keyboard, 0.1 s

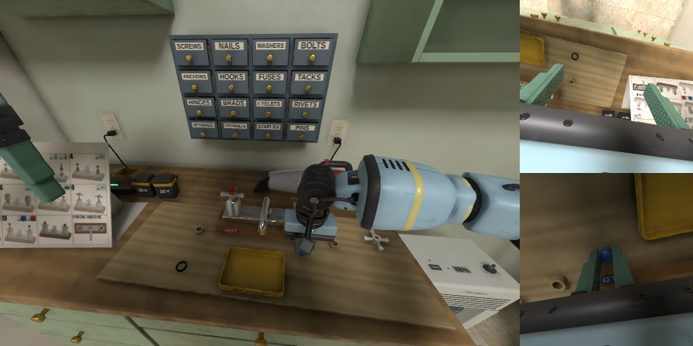R 113 414 275, 0 100 0, -99 0 12, 17. L -315 130 173, 0 100 0, -99 0 12, 110. Base. Head 7 32. Camera 453, 0 54 84, 100 0 0

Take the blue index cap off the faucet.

R> f4 x17
